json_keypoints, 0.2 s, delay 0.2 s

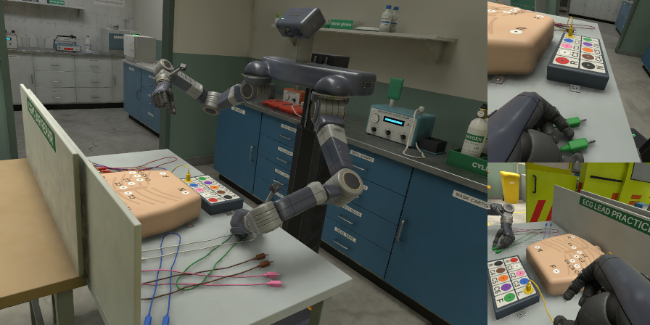R 415 -322 258, -19 50 -85, 75 63 21, 11, tips 15 28 124, 15 65 125, 7 44 74, -10 40 66, -21 39 59. L 399 265 14, -65 -28 -71, -40 92 1, 11, tips 15 -28 124, 15 -65 125, 6 -44 74, -10 -40 66, -21 -39 60. Base. Camera 1071 1078 590, -57 -76 -33, -82 57 10
{"right": {"points": [437.2, -381.4, 359.6, 402.7, -331.5, 254.9, 426.3, -311.7, 261.4], "thumb": [15.0, 28.1, 124.0], "index": [15.0, 65.5, 125.1], "middle": [6.6, 43.7, 73.8], "ring": [-9.9, 40.0, 65.8], "little": [-21.0, 39.0, 59.4]}, "left": {"points": [476.9, 298.4, 99.6, 393.1, 279.0, 14.5, 405.5, 250.8, 14.3], "thumb": [14.9, -28.4, 124.3], "index": [15.2, -64.7, 125.1], "middle": [6.3, -43.6, 74.3], "ring": [-9.8, -40.1, 66.4], "little": [-21.3, -39.3, 60.0]}, "base": [0.0, 0.0, 0.000]}

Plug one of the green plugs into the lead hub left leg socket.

{"right": {"points": [437.6, -381.6, 359.3, 403.0, -331.8, 254.6, 426.8, -311.7, 261.1], "thumb": [14.7, 27.7, 124.0], "index": [15.0, 65.2, 125.0], "middle": [6.6, 43.7, 73.9], "ring": [-9.9, 39.9, 65.8], "little": [-20.7, 39.0, 59.4]}, "left": {"points": [475.5, 297.4, 98.0, 392.7, 275.7, 12.9, 402.9, 252.5, 12.7], "thumb": [14.6, -33.0, 124.3], "index": [15.3, -61.6, 125.1], "middle": [6.1, -43.5, 73.6], "ring": [-9.8, -40.5, 65.9], "little": [-21.1, -39.3, 60.2]}, "base": [0.0, 0.1, 0.000]}
